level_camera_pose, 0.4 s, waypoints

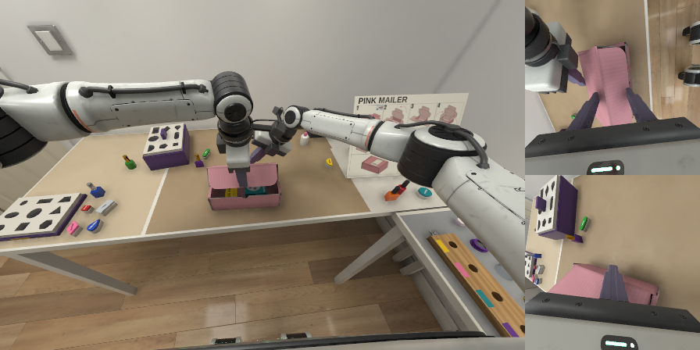R -49 454 492, -56 81 18, 83 54 14, 0. L -58 372 360, -3 96 28, 8 28 -96, 65. Base. Head -3 47. Camera 1323, 0 73 68, 100 0 0
R488613373444581518583554514000 L486593340497596528508528404065 B500500500 E500500

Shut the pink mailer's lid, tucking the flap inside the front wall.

R488614373444581519583554515000 L485600344497596529508529405064 E501500
